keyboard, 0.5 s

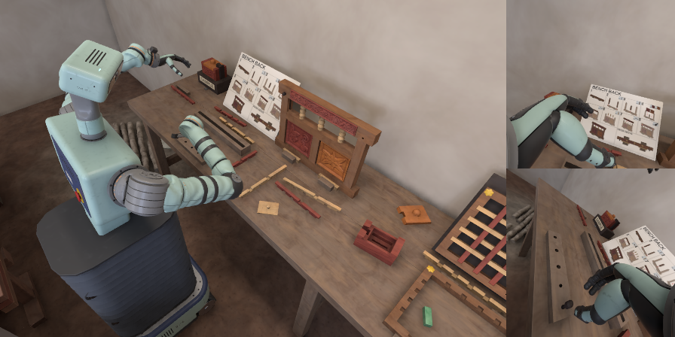R -232 897 1006, 0 100 0, 15 0 99, 28, tips 13 19 105, 20 60 105, 5 60 105. L -303 661 1239, 79 57 -20, -25 0 -97, 69, tips 12 2 105, 20 -80 106, 5 -81 105. Base. Camera 1001, 0 72 69, 100 0 0

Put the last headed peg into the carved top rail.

R> a1 f44 w2 x1 thumb 0 -3 1 middle 0 -1 1
